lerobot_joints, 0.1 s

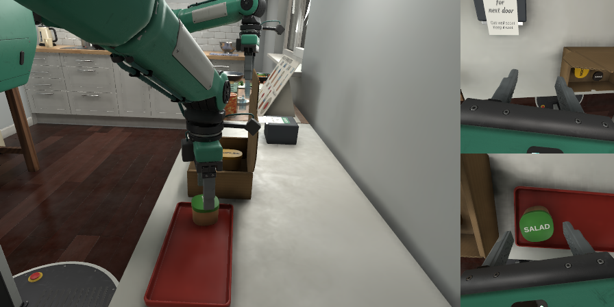R joints 95 34 -120 102 -92 62 -119, 562 -163 74, 1 0 -100, 11 -99 0, 80. L joints 79 36 -68 72 82 -98 17, 721 268 244, 1 -11 -99, -29 -95 10, 60. Torso joints 676. Base. Camera 546 -657 383, 12 90 -41, 99 -11 4
{"right_j1.pos": 95.3, "right_j2.pos": 33.7, "right_j3.pos": -120.3, "right_j4.pos": 101.9, "right_j5.pos": -91.8, "right_j6.pos": 62.0, "right_j7.pos": -118.9, "right_grip.pos": 73, "left_j1.pos": 79.4, "left_j2.pos": 36.4, "left_j3.pos": -68.2, "left_j4.pos": 72.4, "left_j5.pos": 81.9, "left_j6.pos": -98.0, "left_j7.pos": 17.2, "left_grip.pos": 55, "t1.pos": 676.1, "forward.pos": 0.0, "left.pos": 0.0, "turn_left.pos": 0.0}

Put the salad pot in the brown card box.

{"right_j1.pos": 92.7, "right_j2.pos": 32.8, "right_j3.pos": -121.0, "right_j4.pos": 100.2, "right_j5.pos": -93.8, "right_j6.pos": 60.1, "right_j7.pos": -118.7, "right_grip.pos": 73, "left_j1.pos": 79.4, "left_j2.pos": 36.4, "left_j3.pos": -68.2, "left_j4.pos": 72.4, "left_j5.pos": 81.9, "left_j6.pos": -97.9, "left_j7.pos": 17.2, "left_grip.pos": 55, "t1.pos": 676.1, "forward.pos": 0.1, "left.pos": 0.2, "turn_left.pos": 0.0}
